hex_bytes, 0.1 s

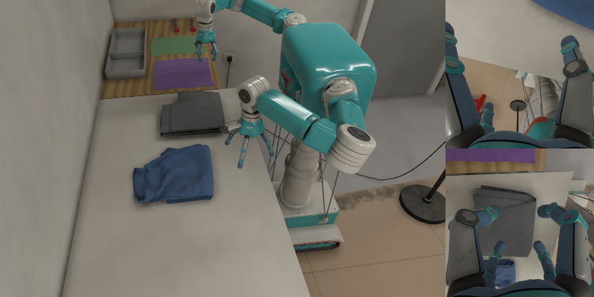R -72 725 1356, 0 100 1, 79 1 -62, 66, tips 0 -40 123, 39 0 123, 0 40 123, -39 0 123. L 84 725 764, 0 100 1, -94 0 34, 126, tips 0 73 123, 93 0 111, 0 -73 124, -94 0 111. Base. Camera 946, 0 69 72, 100 0 0

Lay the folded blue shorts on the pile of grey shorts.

8048027FE80080180E7688007EE8068248008068008118067DC8008067FB801801800800800000800800800800800800800800800800800800800800800
